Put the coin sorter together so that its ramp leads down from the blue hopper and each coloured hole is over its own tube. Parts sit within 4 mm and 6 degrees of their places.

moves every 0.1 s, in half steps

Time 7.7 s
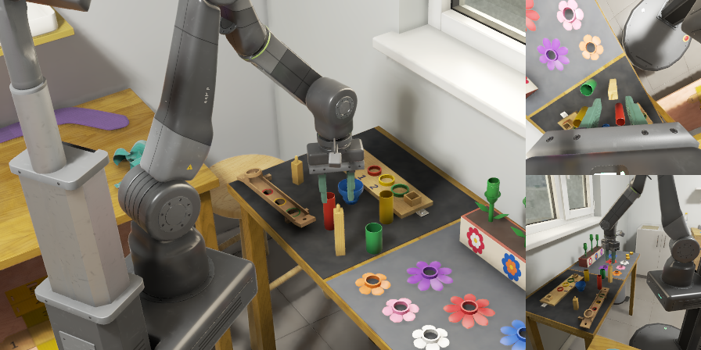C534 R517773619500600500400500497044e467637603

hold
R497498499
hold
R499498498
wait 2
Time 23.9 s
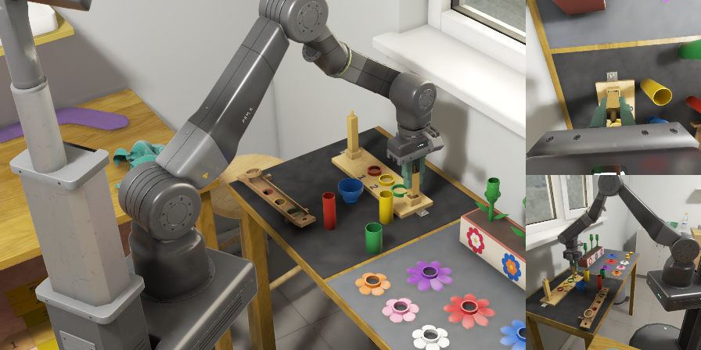C534 R561793657500600500413500450019e500670630

hold
hold
hold
R497500499
R497504499
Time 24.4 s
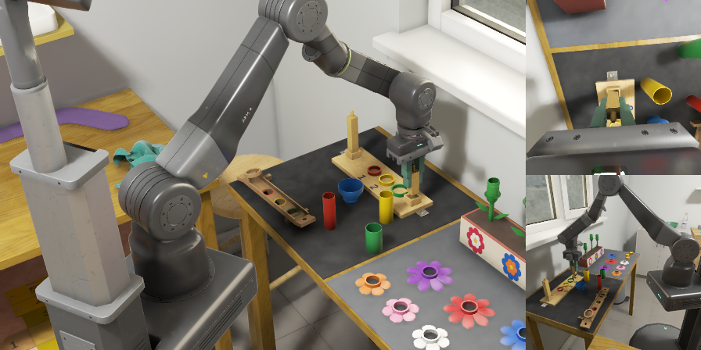C534 R561793657500600500413500450019e500670630

R497506499500502500500
R499506498
R499506498
R497508499
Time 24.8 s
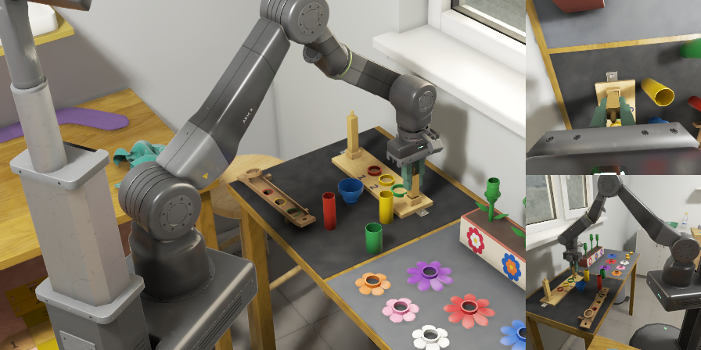C534 R561795657500600500413500451019e500671630

R497508499
R497508499
R497510499
R497514499
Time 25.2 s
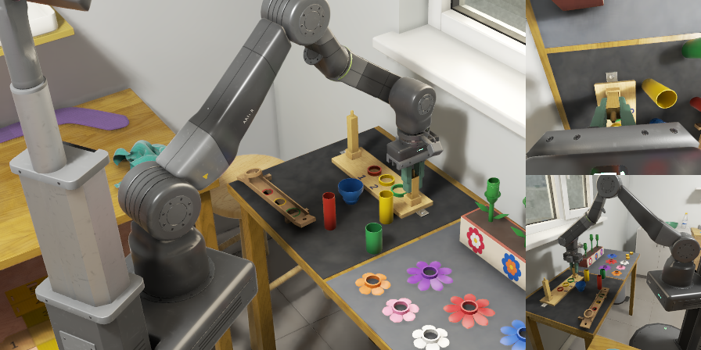C534 R561797657500600500413500451019e501672631

R497514499
R499516498
R499518498
R497518499
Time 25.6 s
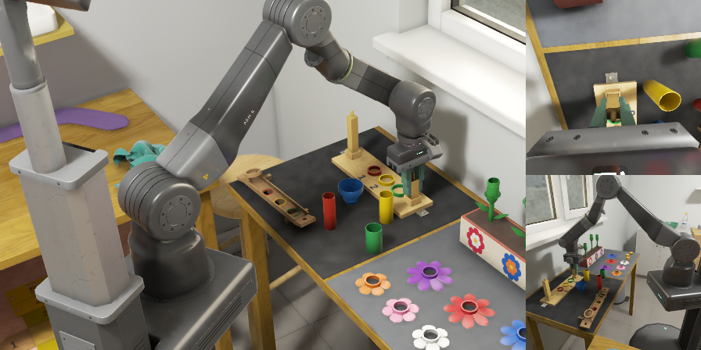C534 R561799657500600500413500451019e502673632

R497516499
R497516499
R499518498
R499522498
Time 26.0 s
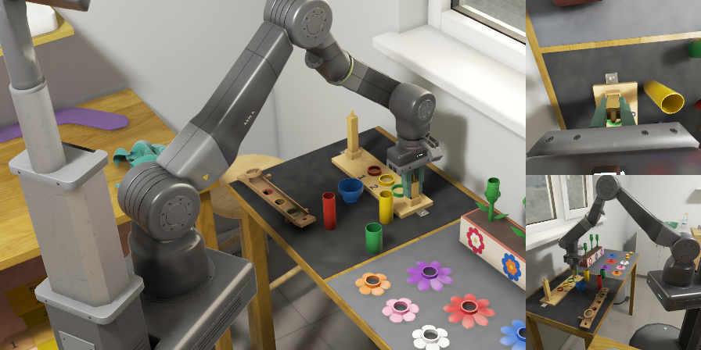C534 R561800657500600500413500451019e502674632

R497524499
hold
hold
R497512499500500500519
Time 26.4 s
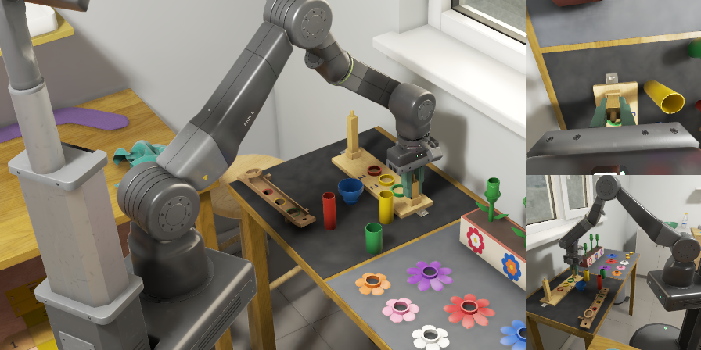C534 R561800657500600500413500451019e502674632

R497500499
R497498499
hold
hold
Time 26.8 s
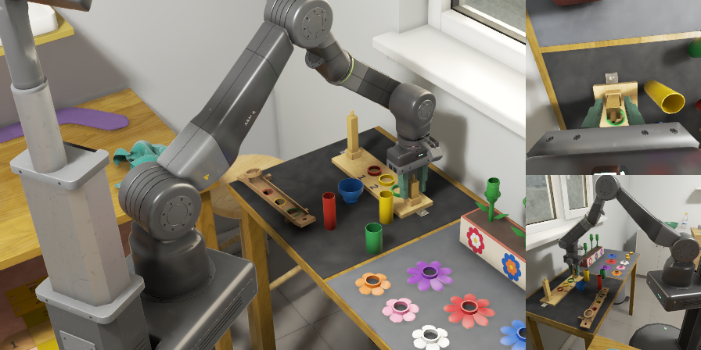C534 R561800657500600500413500451038e502674632

hold
hold
hold
R499488498
R499476498
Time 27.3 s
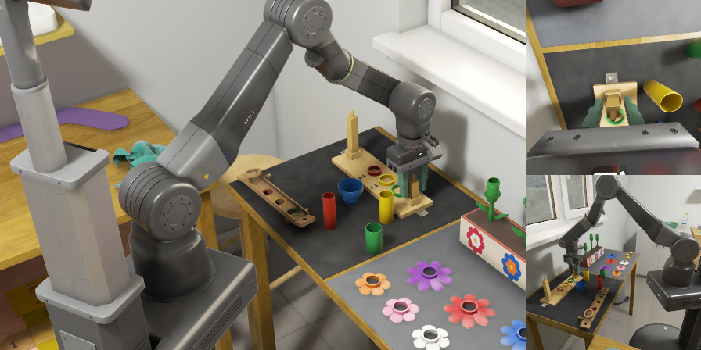C534 R561798657500600500413500451038e502673632

R497456499
R497440499
R492424498500496500500
R484416496500492500513
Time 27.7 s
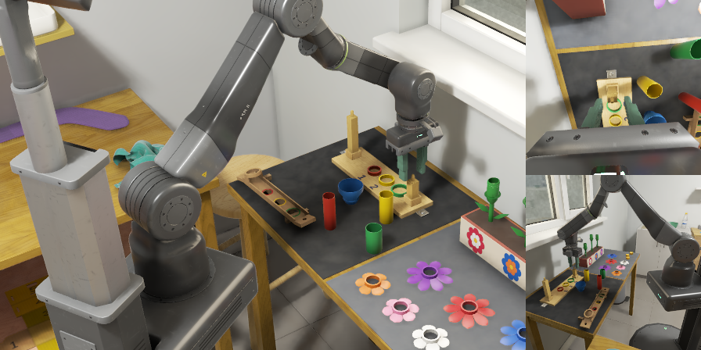C534 R560785657500600500414501450038e497666628

R458426487500486500500
R430446478500480500500
R412466472500474500500
R404484470498470501500
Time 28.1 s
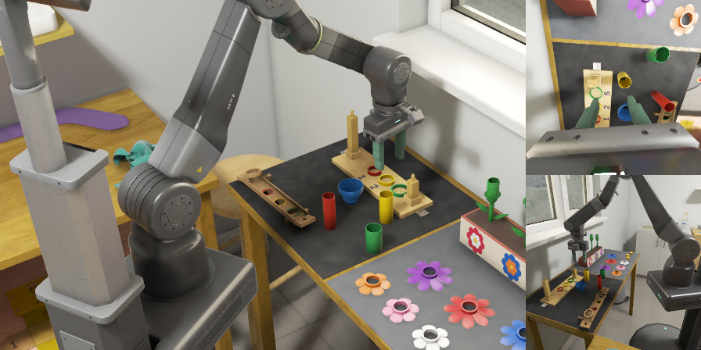C534 R545774652500600500423501436051e486653622

R402498471498468501500
R401508470500466500500
R401516470500470500500
R407522471500474500500
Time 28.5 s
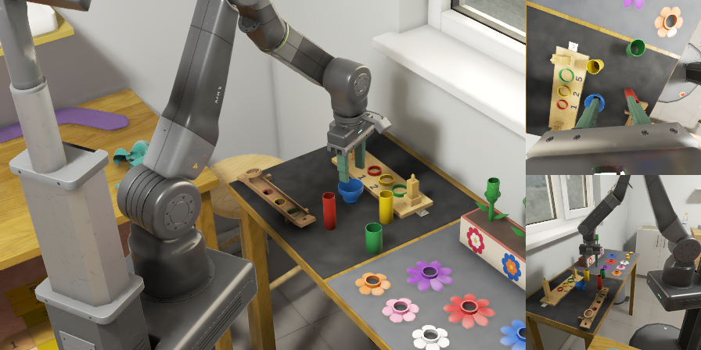C534 R524777646501600500440500420051e475645619

R422528478500480500500
R441528481501486502500
R462526487499492503500
R482520492500494500500
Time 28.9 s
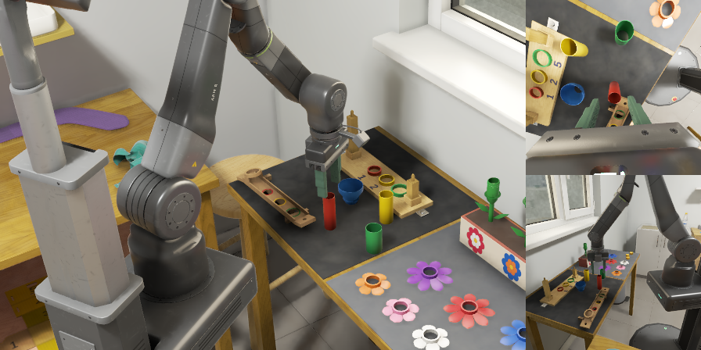C534 R513783643500600500448500414051e471644620

R494510497
R497500499500500500500
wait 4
R499500498
hold
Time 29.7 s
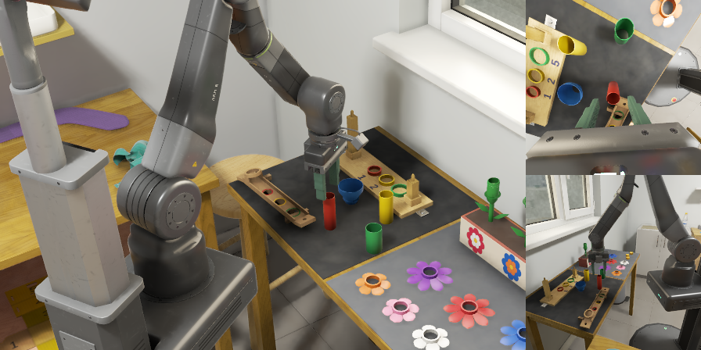C534 R512784642500600500449500414051e471645621

R501500497
hold
hold
hold
R497508499
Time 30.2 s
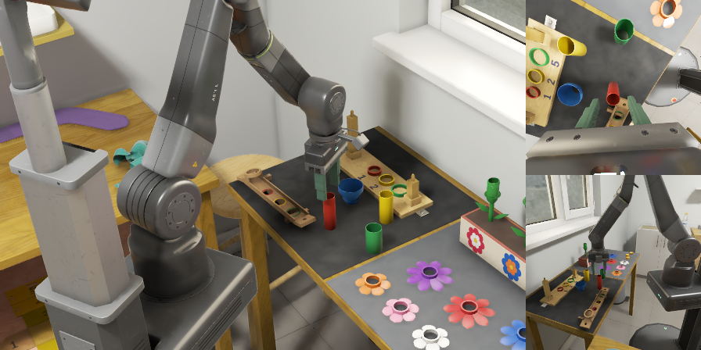C534 R513784642500600500449500414051e471645621

R497520499
R498538501
R500554500
R499562498
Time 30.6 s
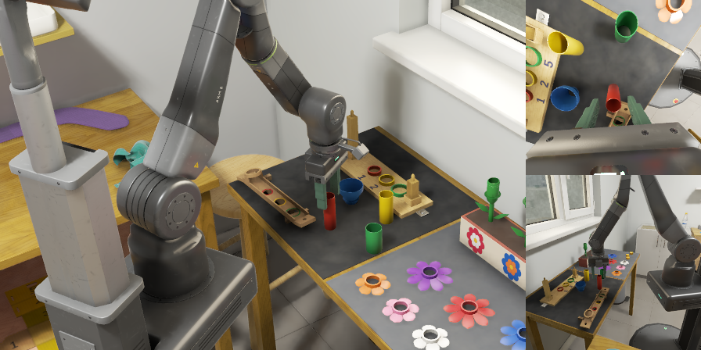C534 R513792643500600500449500414051e476650626

R499560498
R499544498
R499526498
R497510499
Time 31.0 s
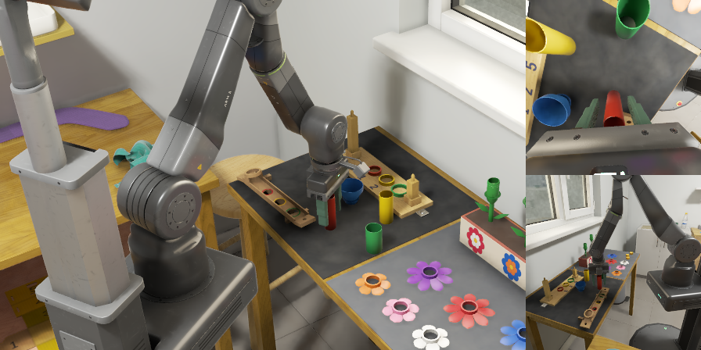C534 R513801642500600500449500414051e481657632

R497502499
hold
R499498498500500500469
hold
hold
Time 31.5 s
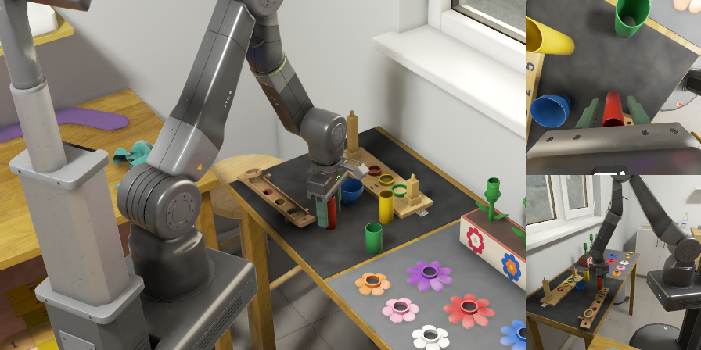C534 R513802642500600500449500414046e482657632

hold
hold
hold
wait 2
R499490498500500500490
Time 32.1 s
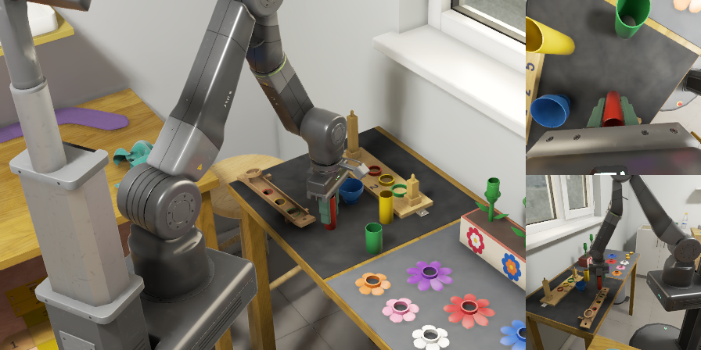C534 R513802642500600500449500414026e482657632

R499478498
R501460502
R503446510
R516438528500502500500
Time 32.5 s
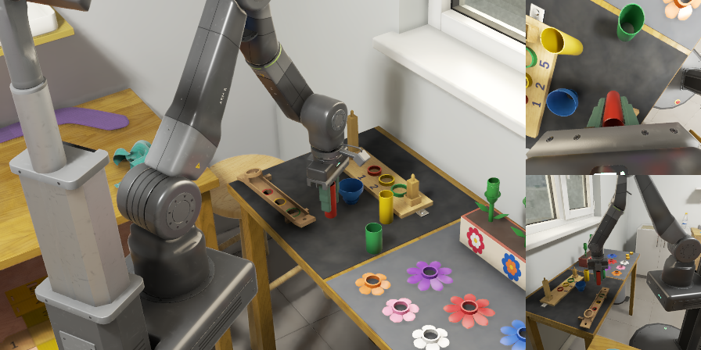C534 R514793644500600500449500414026e478652628

R531440549500504500500
R542454568500506500500
R548470578500506500500
R551484584500506500500
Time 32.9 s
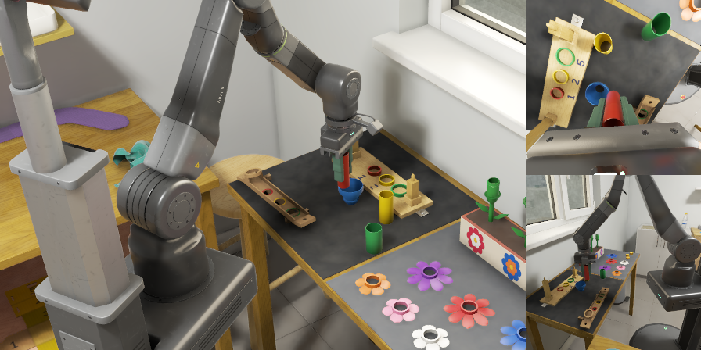C534 R523784659500600500445499416026e476651628

R551494584502508499500
R550502582502508499500
R550508582502506499500
R549518580500506500500
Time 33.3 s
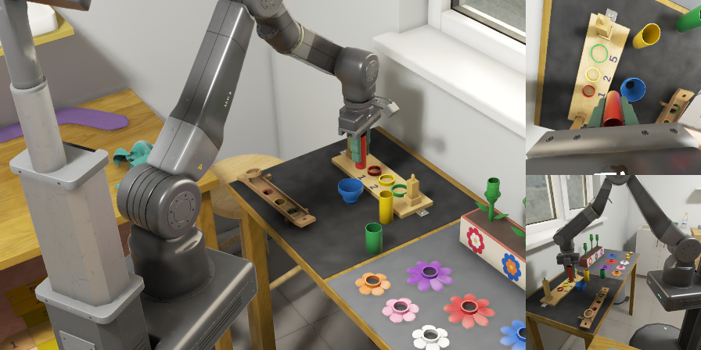C534 R535785678500600500441500419026e481660637

R546526575500506500500
R537534559502504499500
R526536540502502499500
R513530522
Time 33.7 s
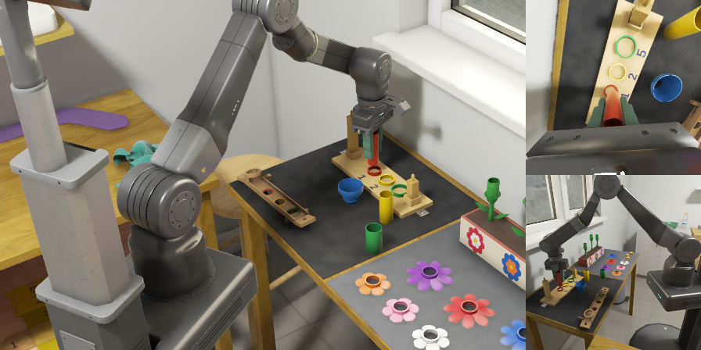C534 R542792689500600500439499421026e487672646

R504522507
R500510500
hold
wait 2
R497502499
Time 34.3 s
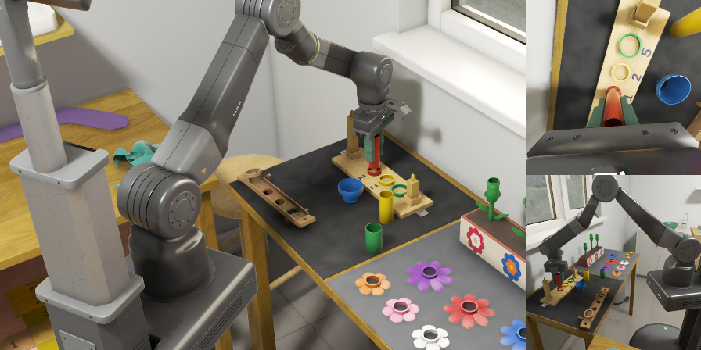C534 R542795690500600500439500421026e488675647

R497504499
R499506498
R499506498
R499506498
